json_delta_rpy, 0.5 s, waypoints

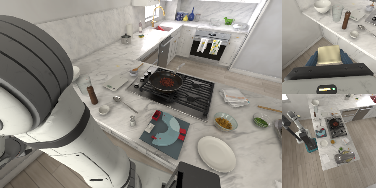R 467 -33 251, 45 -61 -65, -80 -60 1, 68. Base. Head -70 42. Camera -46 71 731, 25 -70 -67, -94 -34 0

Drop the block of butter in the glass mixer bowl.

{"arm": {"position": {"x": -1.4, "y": 0.1, "z": 0.7}, "rotation": {"roll": 0.1, "pitch": -0.3, "yaw": 0.0}, "grip": 0.60}, "base": {"forward": -66.1, "left": 1.3, "turn_left": -0.5}, "head": {"pan": 0.2, "tilt": 0.0}}
